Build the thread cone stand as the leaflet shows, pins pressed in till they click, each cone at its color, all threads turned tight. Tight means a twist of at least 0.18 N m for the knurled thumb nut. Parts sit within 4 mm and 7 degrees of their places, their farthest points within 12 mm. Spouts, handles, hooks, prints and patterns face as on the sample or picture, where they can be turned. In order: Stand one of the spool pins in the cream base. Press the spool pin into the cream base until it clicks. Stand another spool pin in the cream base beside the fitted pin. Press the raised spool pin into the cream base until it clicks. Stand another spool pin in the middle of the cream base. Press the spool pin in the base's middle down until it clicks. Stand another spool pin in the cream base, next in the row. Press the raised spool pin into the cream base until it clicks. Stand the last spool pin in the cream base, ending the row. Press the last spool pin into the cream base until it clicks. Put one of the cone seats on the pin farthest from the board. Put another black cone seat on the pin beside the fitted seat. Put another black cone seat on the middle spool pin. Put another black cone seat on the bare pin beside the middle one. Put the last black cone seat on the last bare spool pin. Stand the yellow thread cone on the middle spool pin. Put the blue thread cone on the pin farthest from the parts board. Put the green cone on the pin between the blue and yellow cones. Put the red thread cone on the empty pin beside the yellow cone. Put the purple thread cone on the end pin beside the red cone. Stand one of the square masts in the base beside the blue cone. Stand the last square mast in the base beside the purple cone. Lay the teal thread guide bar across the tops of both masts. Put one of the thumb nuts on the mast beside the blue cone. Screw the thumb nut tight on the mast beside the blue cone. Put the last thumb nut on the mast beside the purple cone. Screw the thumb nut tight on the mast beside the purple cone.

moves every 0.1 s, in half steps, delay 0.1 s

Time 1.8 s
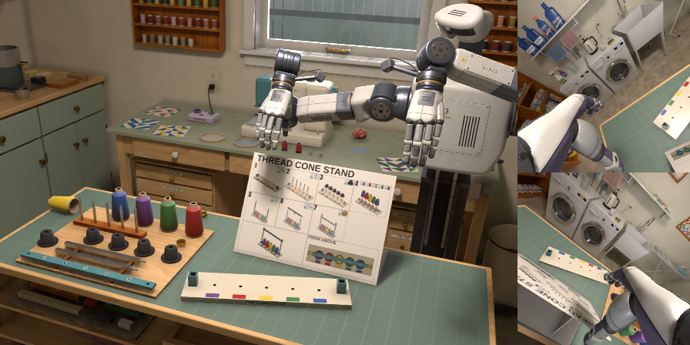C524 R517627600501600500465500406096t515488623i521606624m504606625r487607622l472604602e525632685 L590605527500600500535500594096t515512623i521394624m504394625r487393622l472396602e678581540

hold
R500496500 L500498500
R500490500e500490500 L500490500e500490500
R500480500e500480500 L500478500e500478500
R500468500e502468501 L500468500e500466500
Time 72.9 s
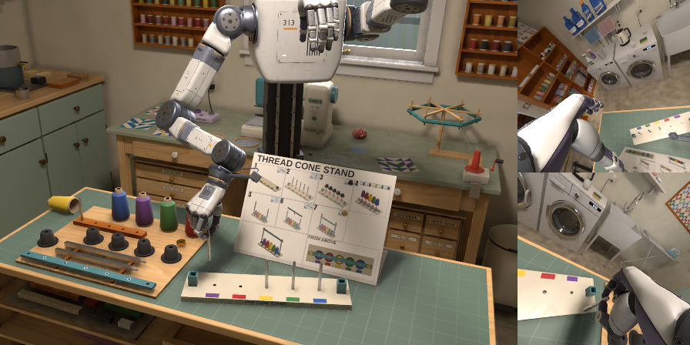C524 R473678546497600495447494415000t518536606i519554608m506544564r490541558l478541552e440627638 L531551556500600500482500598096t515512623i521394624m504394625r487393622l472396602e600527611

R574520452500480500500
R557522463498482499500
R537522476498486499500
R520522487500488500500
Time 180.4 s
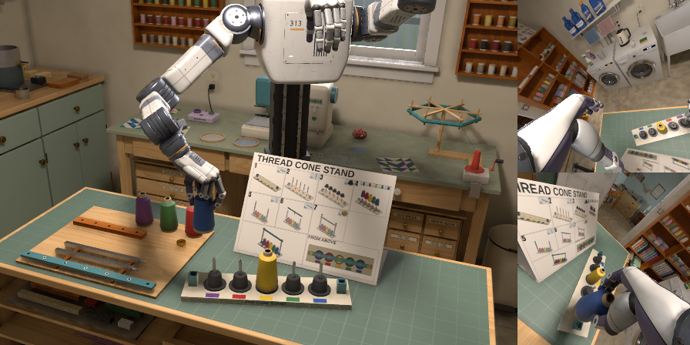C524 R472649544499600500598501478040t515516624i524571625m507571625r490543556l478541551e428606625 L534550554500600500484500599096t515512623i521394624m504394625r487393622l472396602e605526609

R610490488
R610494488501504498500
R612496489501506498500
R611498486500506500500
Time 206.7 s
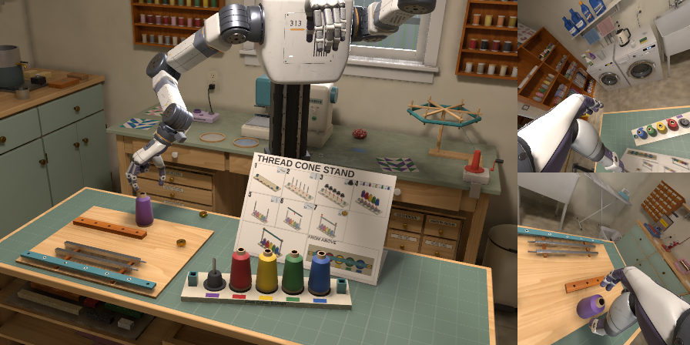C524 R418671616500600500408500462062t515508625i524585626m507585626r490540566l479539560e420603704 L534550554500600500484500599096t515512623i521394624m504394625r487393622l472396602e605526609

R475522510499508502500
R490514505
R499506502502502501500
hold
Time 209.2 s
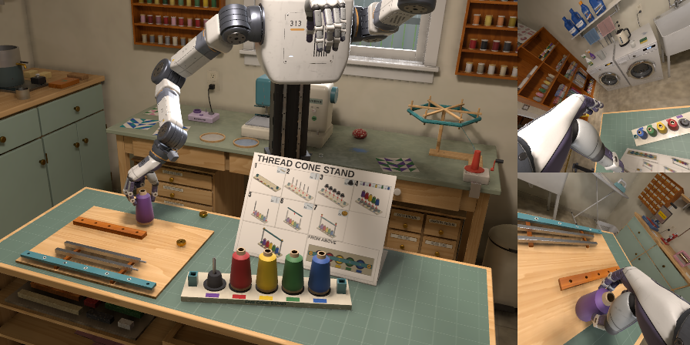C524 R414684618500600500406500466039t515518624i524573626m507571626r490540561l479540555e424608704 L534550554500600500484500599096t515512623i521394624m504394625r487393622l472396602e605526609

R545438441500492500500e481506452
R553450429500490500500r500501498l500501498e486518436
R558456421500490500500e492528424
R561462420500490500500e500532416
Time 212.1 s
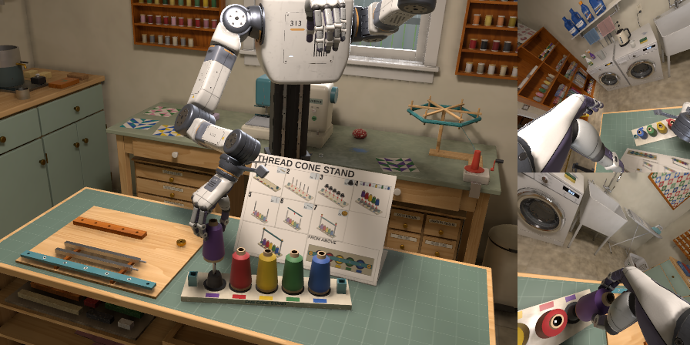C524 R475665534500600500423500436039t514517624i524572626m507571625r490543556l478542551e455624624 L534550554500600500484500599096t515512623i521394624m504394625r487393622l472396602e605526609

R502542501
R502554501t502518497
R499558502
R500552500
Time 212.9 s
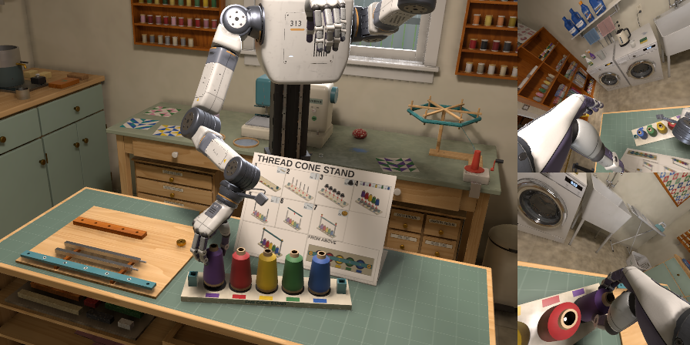C524 R475683534500600500423500436039t514517624i524572626m507571625r490543556l478542551e459627626 L534550554500600500484500599096t515512623i521394624m504394625r487393622l472396602e605526609

R500508500
R500502500
hold
hold
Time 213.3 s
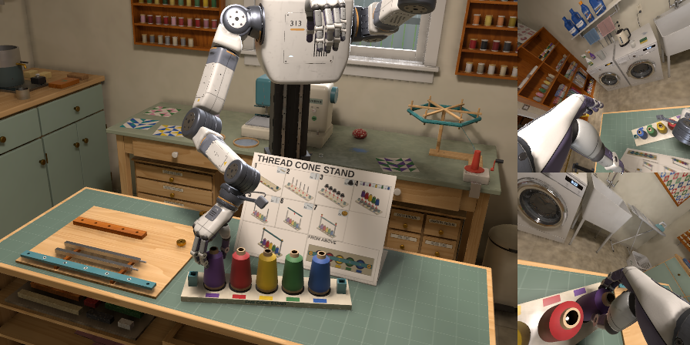C524 R475685534500600500423500436039t515518625i524573626m506571625r490543556l478542551e460628626 L534550554500600500484500599096t515512623i521394624m504394625r487393622l472396602e605526609

hold
Rt501514497i499493498m500494498
R500498500t500505500i500498500m500498500
Rt500499500i500501500m500501500
R500496500t500497500i500503500m500503500
R500486500t500495500i500505500m500505500
R500470500t500491500i500510500m500511500r500498503l501498502
R500450500t500495500i500507500r500499503l500499503e483490494
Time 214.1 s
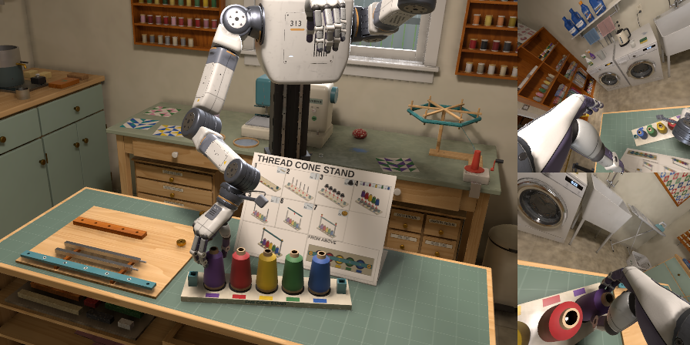C524 R475683534500600500423500436046t515514625i524576625m506575626r490543556l478542551e459628626 L534550554500600500484500599096t515512623i521394624m504394625r487393622l472396602e605526609

R500438500t500499500r500498506l501498506
R500444500m500501500r500500504
R500460500r500500502l500500503
R500480500r500500502l500500502
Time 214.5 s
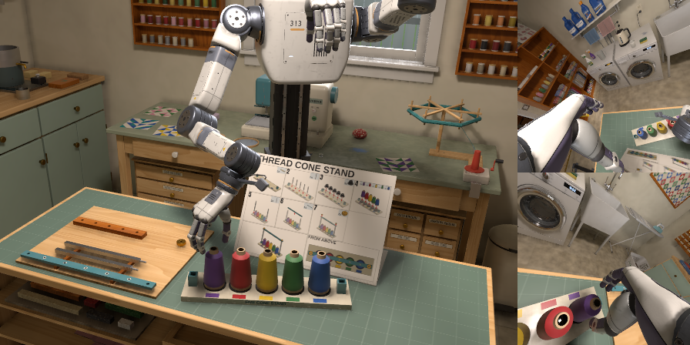C524 R475672534500600500423500436059t515510625i524583626m506584626r490541562l479539557e456626625 L534550554500600500484500599096t515512623i521394624m504394625r487393622l472396602e605526609

Rr500500502
Rr500500502
Rr500500502l501500501
hold
Rt500498500i499504500m500495498
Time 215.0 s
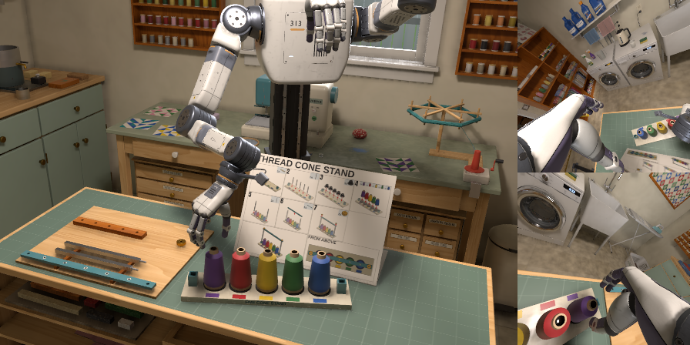C524 R475669534500600500423500436058t515510625i524583626m506583626r490541565l479539559e456625625 L534550554500600500484500599096t515512623i521394624m504394625r487393622l472396602e605526609

Rt500491501i496511501m499481489
Rt500483500i494518500m499464468r500499500
Rt500482498i494517498m500468460r500499501
Rt500488497i495510497m501484464
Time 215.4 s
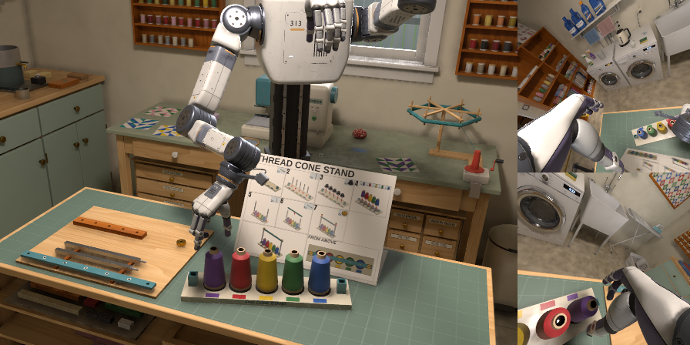C524 R475669534500600500423500436064t515496625i519600626m505552602r490541565l479539559e456625625 L534550554500600500484500599096t515512623i521394624m504394625r487393622l472396602e605526609

Rm501496481
Rm500500492
hold
Rm500500499
Ri500501500
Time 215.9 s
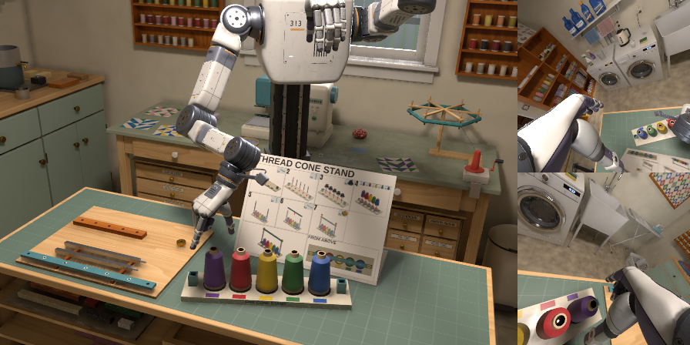C524 R475669534500600500423500436071t515488623i515605624m506544574r490540566l479539559e456625625 L534550554500600500484500599096t515512623i521394624m504394625r487393622l472396602e605526609

hold
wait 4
R494484501502498504500t500516502i500486502
R488468504505496508500t500518502i500483502
R467460507509492515500t500515501i500486501
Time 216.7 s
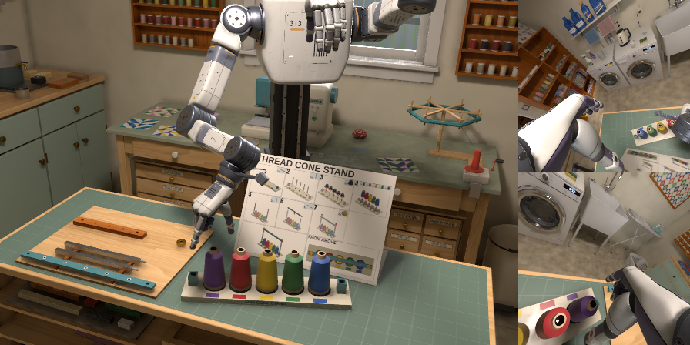C524 R475668534499600501423500436065t515492623i515601625m506544574r490540566l479539559e456625624 L534550554500600500484500599096t515512623i521394624m504394625r487393622l472396602e605526609

R444464513515488521500t500512500i500490500
R423478519516486523500t500513500i500490500
R411492523517484525500t500514500i500490500
R406506527519484526500t500511500i499489500e439476517
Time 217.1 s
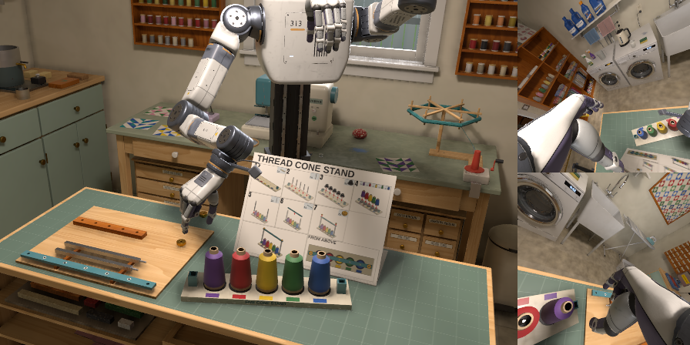C524 R463661537485598509429496430036t515512625i515583626m506544574r490540566l479539559e448621624 L535550554500600500484500599096t515512623i521394624m504394625r487393622l472396602e605526609

R406514527518484524500t501509500i500488500e442474520
R404520526518486524500t500498500i500497500
R405526524515486524500t501505499i501493499m500500499r500500499l500500499
R409532527515486524500t500504500i500495500m500500501r500500499l500500501
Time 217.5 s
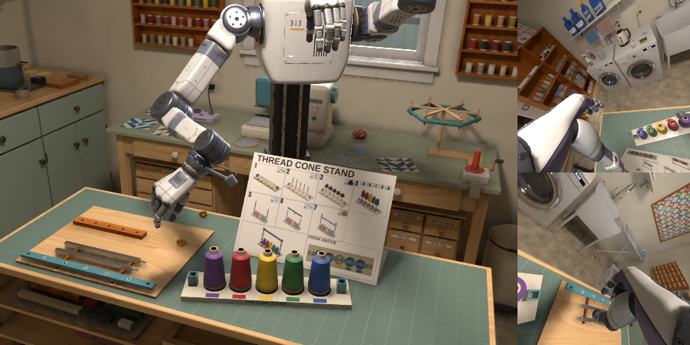C524 R442663544466592519439494421019t515523625i515571626m506544574r490540566l479539559e436616629 L534550554500600500484500599096t515512623i521394624m504394625r487393622l472396602e605526609

R409534527515486524500m500500501r500500501l500500501
R410540525516486523500t500502499i500496499m500500501r500500501l501500500
R411544523516486523500t500501500i500500499l500500499
R415548524515486524500
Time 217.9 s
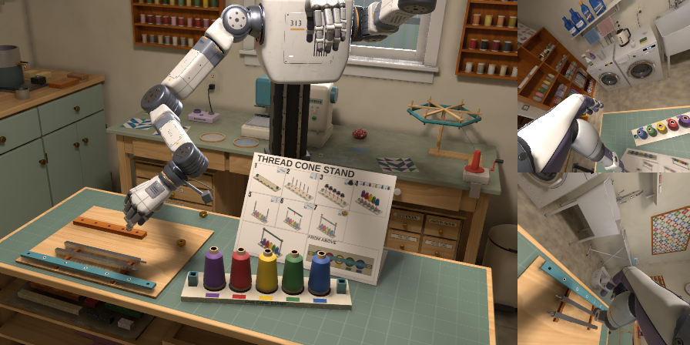C524 R422670550448581526449494414013t515527624i515566626m506543575r490540566l479539560e429613634 L534550554500600500484500599096t515512623i521394624m504394625r487393622l472396602e605526608

R418554523514486523500
R423562524515486521500
R432564520515486521500l500500501
R450562515512488518500e515512491
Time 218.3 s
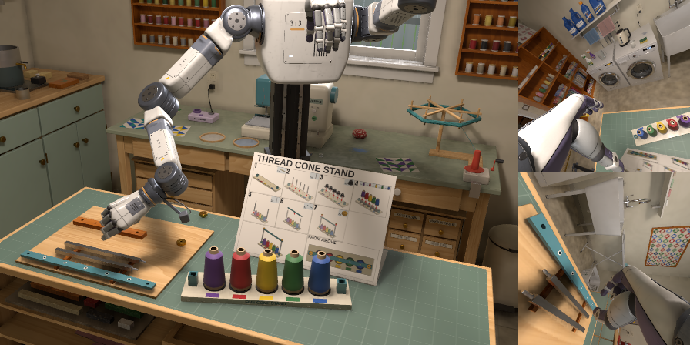C524 R403681555432568528459497409013t515527625i516566625m506544575r490540566l478539559e427613637 L534550554500600500484500599096t515512623i521394624m504394625r487393622l472396602e605526608

R467556510508492513500
R483542504505494508500
R494528501504496505500
R499516502
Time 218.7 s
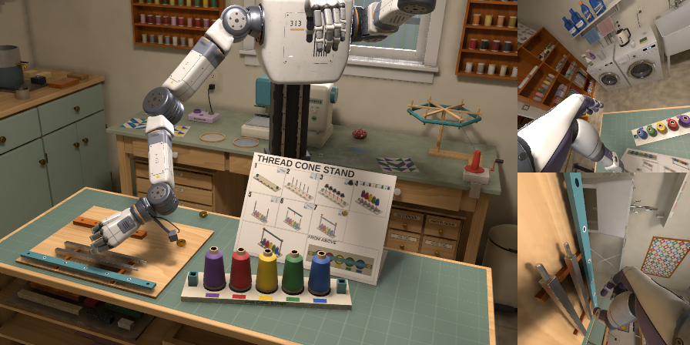C524 R394693558424558528465500406013t515527625i516566625m506544575r490540566l478539560e431616635 L534550554500600500484500599096t515512623i521394624m504394625r487393622l472396602e605526609

hold
hold
hold
hold
R500514500
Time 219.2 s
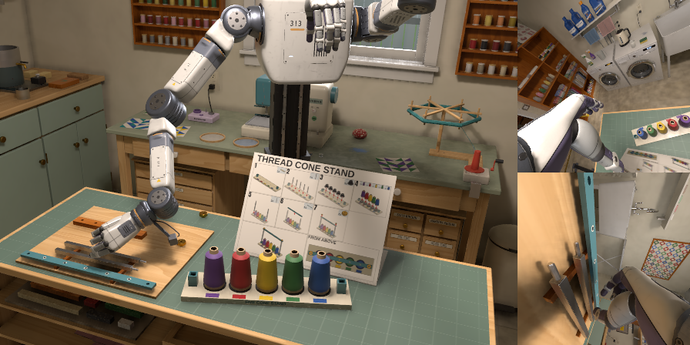C524 R394695558423557528466500406013t515527625i516566625m506544575r490540566l478539560e432617634 L534550554500600500484500599096t515512623i521394624m504394625r487393622l472396602e605526609

R498530499t500505500i500497501
R501536498
R501530498t500505500i500496500
R500518500t499505500i500493500
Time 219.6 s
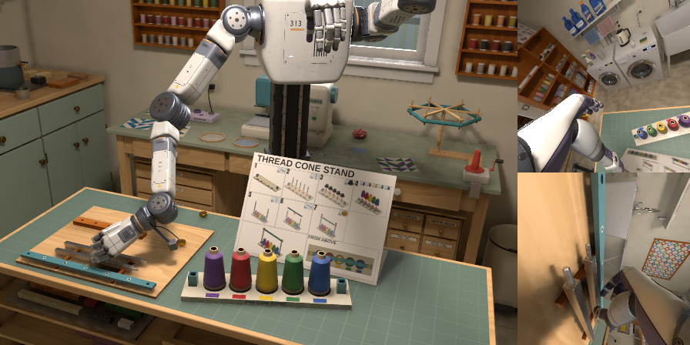C524 R394700558423557528466501406008t516531625i516565626m506544575r490540566l478539560e437619632 L534550554500600500484500599096t515512623i521394624m504394625r487393622l472396602e605526609

Rt499505500
Rt500505500i501494500
Rt500502499i500497499
Rt501506497i501492497m500500498r500500499l501500499
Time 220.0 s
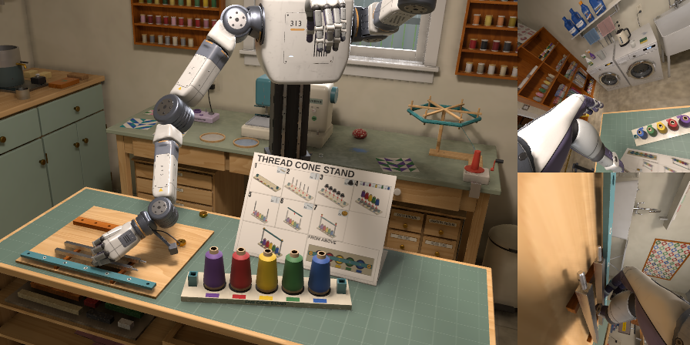C524 R394702558423557528466500406001t515535625i516559626m506544575r490540566l478539560e439620631 L534550554500600500484500599096t515512623i521394624m504394625r487393622l472396602e605526609

Rt501511496i502488496m500500497r500500497l501500497
Rt501514495i502487495m500500497
Rm500500497r500500497l501500497
R500496500t501513496m500500497r500500497
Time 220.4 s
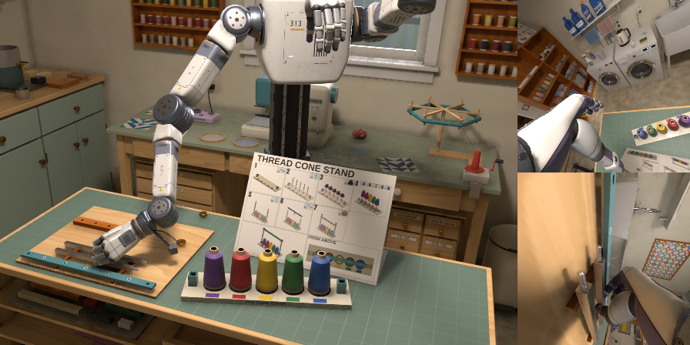C524 R394702558423557528466500406000t515535624i516557625m506544572r490540564l479539558e439620631 L534550554500600500484500599096t515512623i521394624m504394625r487393622l472396602e605526609

R500482500m500500497r500500497l501500498
R503462499498500499500m500500497r500500497l500500498
R517440496497500491500
R537424495496498481500m500500497r500501497l500500498
